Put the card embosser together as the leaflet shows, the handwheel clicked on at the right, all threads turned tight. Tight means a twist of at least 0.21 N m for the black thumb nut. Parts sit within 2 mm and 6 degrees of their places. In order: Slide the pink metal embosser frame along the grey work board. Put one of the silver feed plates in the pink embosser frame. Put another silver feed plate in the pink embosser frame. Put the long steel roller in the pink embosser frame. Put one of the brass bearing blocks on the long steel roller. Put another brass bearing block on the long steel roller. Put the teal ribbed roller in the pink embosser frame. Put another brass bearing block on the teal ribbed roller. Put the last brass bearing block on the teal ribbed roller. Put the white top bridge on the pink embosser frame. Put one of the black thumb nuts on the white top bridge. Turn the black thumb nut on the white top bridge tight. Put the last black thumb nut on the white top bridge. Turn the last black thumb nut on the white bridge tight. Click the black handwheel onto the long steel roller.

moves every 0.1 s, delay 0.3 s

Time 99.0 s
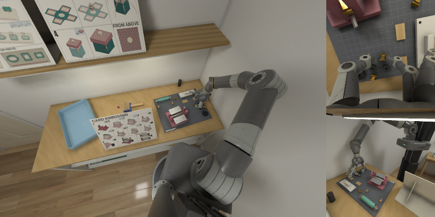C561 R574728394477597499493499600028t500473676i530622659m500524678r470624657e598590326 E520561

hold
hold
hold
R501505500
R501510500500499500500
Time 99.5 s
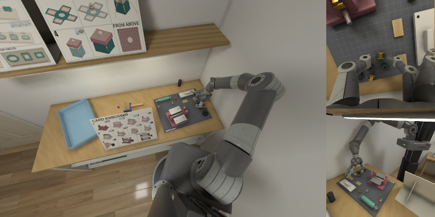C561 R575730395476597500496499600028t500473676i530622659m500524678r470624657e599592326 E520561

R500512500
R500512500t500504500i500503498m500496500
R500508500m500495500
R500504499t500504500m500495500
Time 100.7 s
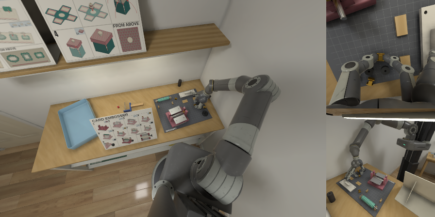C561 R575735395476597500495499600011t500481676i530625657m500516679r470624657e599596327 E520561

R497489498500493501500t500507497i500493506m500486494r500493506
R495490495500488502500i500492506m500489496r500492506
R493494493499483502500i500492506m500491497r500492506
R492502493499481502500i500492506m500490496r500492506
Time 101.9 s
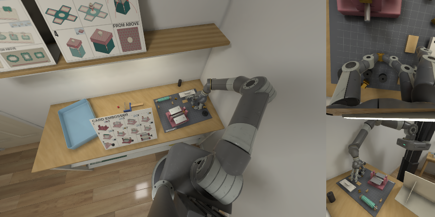C561 R571735391474596489460499592008t500482675i530600674m500513678r470600674e599600328 E520561

Rt500501499i500500501m500498499r500500501
R500500500500500501500t500499500i500499501m500501500r500499501
Rt500498500m500502500
Rt500497500m500503500
Rt500496500m500504500
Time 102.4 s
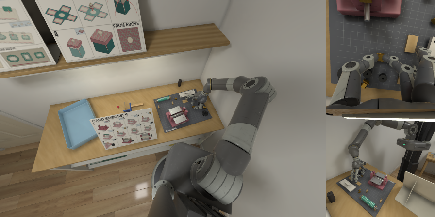C561 R571735391474596489460499592009t500482676i530600674m500514678r470600674e599600328 E520561

Rt500490500i500513492m500511500r500513492
Rt500493500i500516490m500509500r500516490
R500499500i500516490r500516490
R500494500i500515489r500515489e502497498
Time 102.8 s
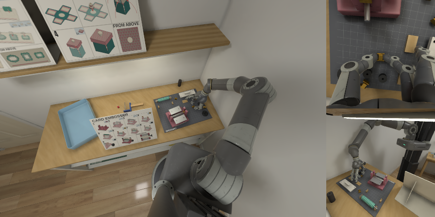C561 R571735391473596489460499592015t500479676i530599675m500517678r470598675e600600328 E520561

R500489500i500511491r500511491e503494497
R500486499500500499500
R500488499r500504496
R500493500i500502498
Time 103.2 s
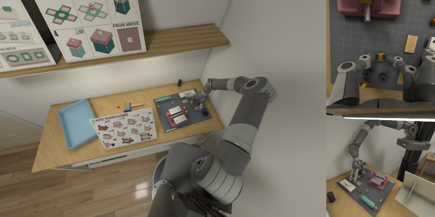C561 R571734391473596489460499592030t500472676i530617664m500526678r470616664e600599328 E520561

hold
hold
hold
R499499499500508500500m500499500
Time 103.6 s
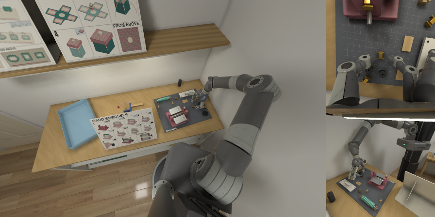C561 R571729391474596490460499592031t500472676i530624657m500526678r470624657e600595327 E520561

R499499499501517499500
R500498499501526497500
R500497499500534497500
R499497499500539497500
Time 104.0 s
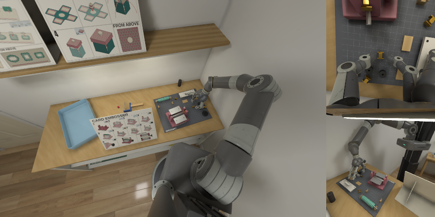C561 R571729391473596491465500594031t500472676i530624657m500526678r470624657e600595326 E520561

R499498498500541496500
R499497498499542496500
R498497499499542496500
R499498500498541496500
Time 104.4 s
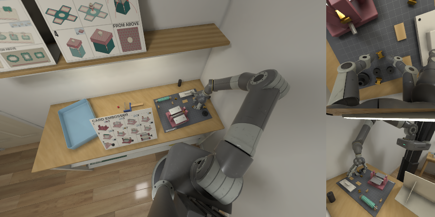C561 R571729391478597505521500598030t500472676i530624657m500525678r470624657e595583326 E520561

R499499500498538497500
R499500500498531498500
R499501500498523498500
R499503499499513499500
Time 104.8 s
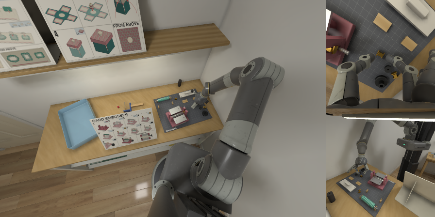C561 R571728390489599513575499566030t500472676i530624657m500525678r470624657e579575330 E520561

R499504500499505499500
hold
R500501500
R501500499500500500500
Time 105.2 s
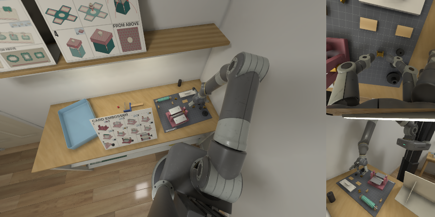C561 R571729390495599514591499540030t500472676i530624657m500525678r470624657e571574333 E520561

hold
R500500500
hold
hold
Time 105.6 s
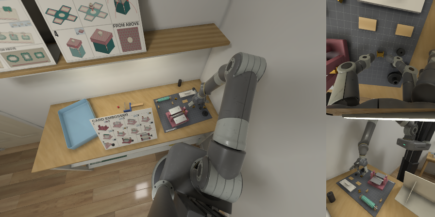C561 R571729390496599513592499540030t500472676i530624657m500525678r470624657e571574333 E520561

hold
R500505500t500501500
R500510500
R500513501501501499500
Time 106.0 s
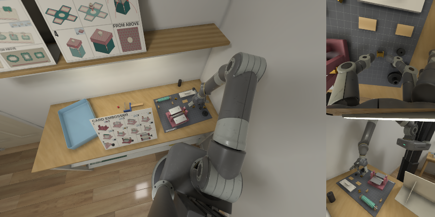C561 R571729390496599513592499540030t500472676i530624657m500525678r470624657e571574333 E520561

R500513501t500504500m500496500
R499509499500500500500t500505500m500495500
R500504500m500495500
Rt500505500m500495500
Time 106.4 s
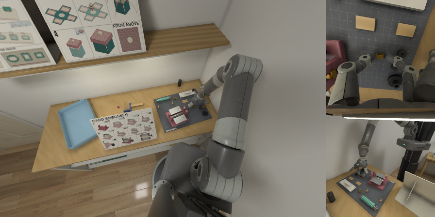C561 R571734390496599514592498539028t500473676i530624657m500525678r470624657e570578335 E520561

Rt500501500m500497499
Rt500505498i500497503m500491496r500498503
R500501500t500510496i500494505m500483493r500495505
Rt500513495i500493506m500481492r500493506
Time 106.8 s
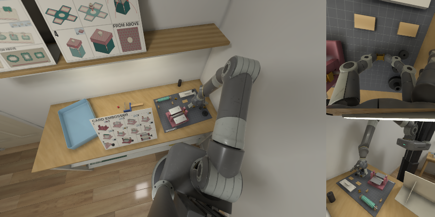C561 R571735390496599514592498540020t500477676i530624657m500520679r470624657e570579335 E520561

Rt500513495i500492506m500481493r500492506
R500499500i500492506r500492506
R499495499500499500500i500492506r500492506
R498490499500496500500i500492505r500492505
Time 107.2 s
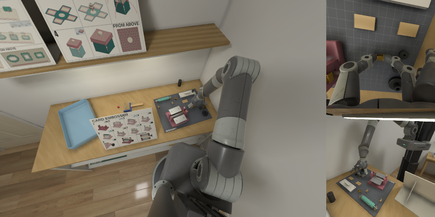C561 R571735390496599514592498540017t500478675i530619662m500518677r470619662e570579335 E520561

R495482497500488500500i500492505r500492505
R492475494500479500500i500492505r500492505
R488470492500469500500i500492505r500492505e519479482
R484467490500461500500i500492504r500492505e522479480
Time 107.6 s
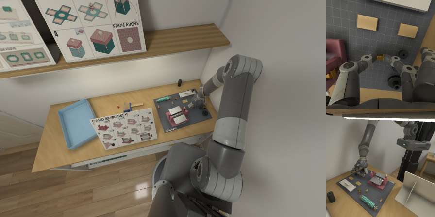C561 R569731390495599513588498548017t500478675i530608669m500518677r470608669e571576333 E520561

R483464490499457500500i500493504r500494503e520480480
R482464490499455500500e518482480
R481465489499454501500i500496502e515485482
R480467488499455501500r500497501e511488485
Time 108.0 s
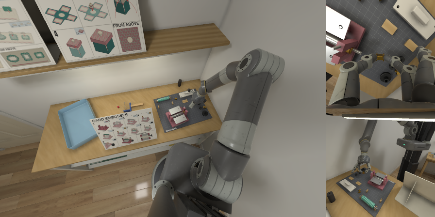C561 R563717386489599509549497587017t500478675i530599674m500518677r470599675e579566325 E520561

R476473487499455500500e507491490
R472481485499455500500e502495495
R468489483498455500500
R465496480498455500500
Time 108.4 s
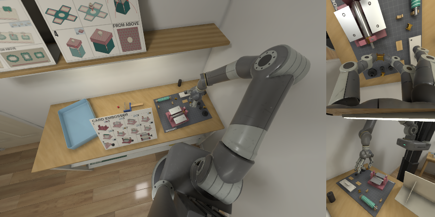C561 R555704381486599502490497599017t500478675i530595676m500518677r470596676e583560319 E520561

R464499479499455500500
R463501479500455500500
R463503479499455500500
R463505479499455500500
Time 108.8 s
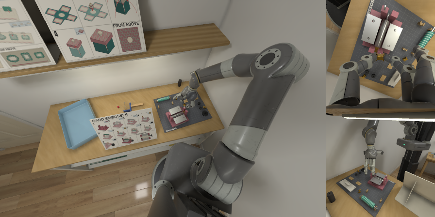C561 R541700373489599491428498569017t500478675i530595676m500518677r470595676e581559319 E520561

R465508480500457500500
R467509481500460500500e480508513
R473511484500467500500e483510512
R481513488500476500500e485510511
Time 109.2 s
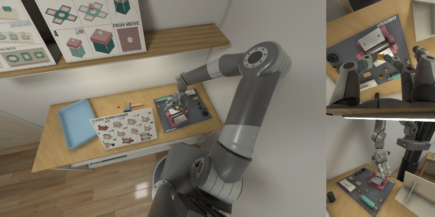C561 R525701363498599486400498507017t500478675i530595676m500518677r470595676e574560323 E520561

R489512494500487500500
R495510497500495500500
R499506499
R500502500500500500500
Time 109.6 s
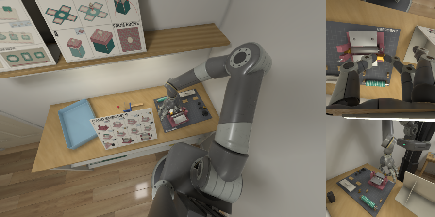C561 R514707357504599486407499462017t500478675i530595676m500518677r470595676e566564328 E520561

hold
hold
R501501500
R501502500500499500500
R500502500500498499500
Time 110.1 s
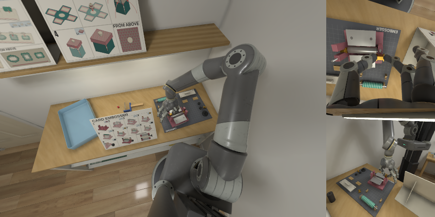C561 R513709357505599486408499460017t500478675i530595676m500518677r470595676e564566330 E520561

R500503500
R500504500500499500500
R500504500
R500504500
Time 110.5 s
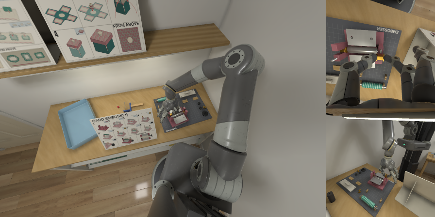C561 R514710357506599486409500458017t500478675i530595676m500518677r470595676e564567331 E520561

R499504500
R499503500
hold
hold
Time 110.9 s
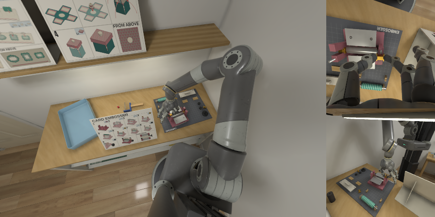C561 R514712357506599486409499458017t500478675i530595676m500518677r470595676e563568332 E520561

hold
R501506500
R501512500499500501500
R501516500499500502500
R501516500499500502500
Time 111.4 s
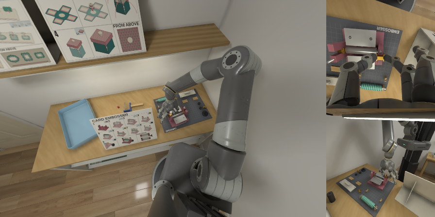C561 R513713357506599486409499458017t500478675i530595676m500518677r470595676e563568332 E520561

R501512500500500502500
R501507501
R501503500
hold
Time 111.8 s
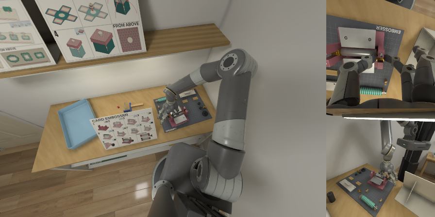C561 R514719357504599485409497458017t500478675i530595676m500518677r470595676e564574334 E520561

hold
Rt500510496m500486495
R500501500499500499500t500503499m500495499
Rt500499500m500501500
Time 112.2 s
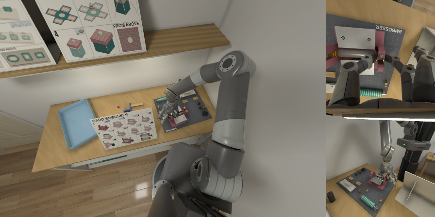C561 R514721357502599485409496458017t500478675i530595676m500518677r470595676e564575335 E520561

R501500500500500500500t500498500m500502500
R501499500t500496500m500503499
Rt500495500i500502499m500505500r500502499
Rt500494500i500516492m500507500r500515492
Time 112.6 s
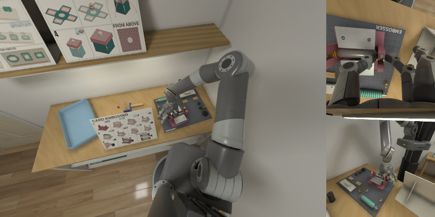C561 R514721357503599484409496458020t500477675i530595676m500521678r470595676e564575335 E520561

R499499500i500519489r500517491
R500494500i500516490r500516490
R500487500i500512491r500516489
R500480499i500512490r500513490
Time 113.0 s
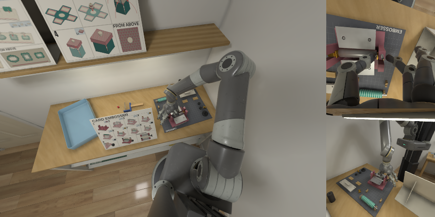C561 R514721357503599485409496458032t500472675i530607670m500526678r470606670e564575335 E520561

R500477499i500510492
R500479500r500503497
R500484501r500504496
R501492500500500500500
